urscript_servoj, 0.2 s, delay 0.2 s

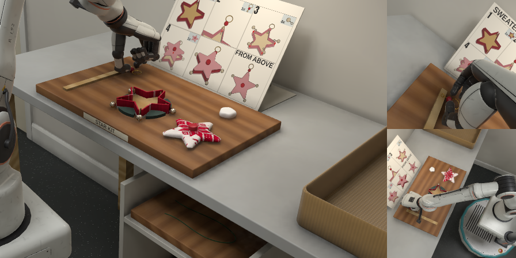R joints -33 24 99 -50 29 53, 663 343 32, 6 2 -100, 99 12 6, 5, tips 25 47 155, 25 86 157, 9 62 105, -14 57 94, -30 56 85. Torso joints 361. Camera -249 -832 656, 62 62 -47, 73 -67 8
servoj([-0.5816, 0.4250, 1.7260, -0.8649, 0.5037, 0.9260])
rq_move(246)
set_thumb([0.025, 0.047, 0.155])
set_index([0.025, 0.086, 0.157])
set_middle([0.009, 0.062, 0.105])
set_ring([-0.014, 0.057, 0.094])
set_little([-0.030, 0.056, 0.085])
set_torso([0.361])

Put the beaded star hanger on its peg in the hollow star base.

servoj([-0.5826, 0.4400, 1.7336, -0.8966, 0.4849, 0.9712])
set_thumb([0.025, 0.048, 0.155])
set_middle([0.009, 0.061, 0.106])
set_little([-0.030, 0.056, 0.084])
